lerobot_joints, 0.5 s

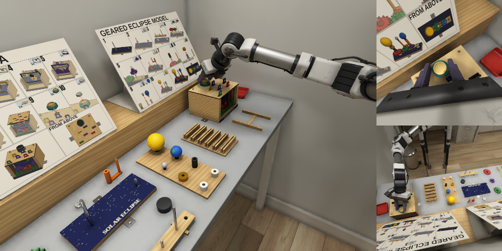R joints 58 74 -75 80 -131 63 34, 952 -231 886, 67 -14 -73, -22 -98 -1, 42. Torso joints 605. Base. Camera 348 462 1260, 60 -58 -55, -71 -70 -4
{"j1.pos": 58.0, "j2.pos": 73.7, "j3.pos": -75.5, "j4.pos": 79.9, "j5.pos": -131.4, "j6.pos": 63.3, "j7.pos": 34.0, "grip.pos": 38, "t1.pos": 604.7, "forward.pos": 0.0, "left.pos": 0.0, "turn_left.pos": 0.0}

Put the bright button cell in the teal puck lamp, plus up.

{"j1.pos": 56.1, "j2.pos": 73.9, "j3.pos": -76.1, "j4.pos": 88.4, "j5.pos": -133.3, "j6.pos": 68.0, "j7.pos": 40.1, "grip.pos": 38, "t1.pos": 604.7, "forward.pos": 0.0, "left.pos": 0.0, "turn_left.pos": 0.0}
